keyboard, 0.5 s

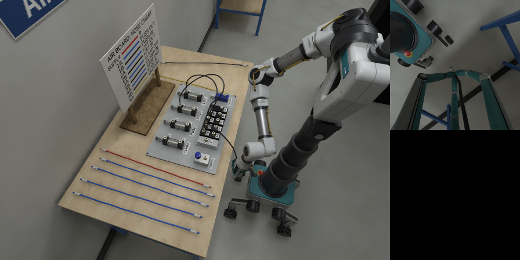R 221 1181 501, -14 99 4, -99 -14 0, 3, tips 0 -7 199, 8 3 200, -7 3 201. Base. Camera 1841, 0 83 56, 100 1 0

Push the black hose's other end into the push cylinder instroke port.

> d35 r126 w29 q8 l3 x3 thumb 0 2 0 index -3 -1 -1 middle 3 -2 -1
